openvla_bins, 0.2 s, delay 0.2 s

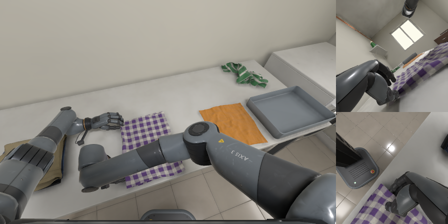R -179 274 635, 67 27 69, -68 60 42, 20, tips 17 29 124, 25 65 125, 6 65 125, -14 65 121. L -263 73 793, 67 27 69, -68 60 42, 21, tips 17 -28 124, 25 -66 124, 6 -65 125, -14 -66 121. Base. Head 0 52. Camera 1503, 0 -62 -78

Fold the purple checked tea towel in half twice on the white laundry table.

121 130 126 123 119 135 57 128 128 128 128 128 128 128 128 128 128 128 128 120 129 126 128 128 128 56 128 128 128 128 128 128 128 128 128 128 128 128 128 128 128 128 128
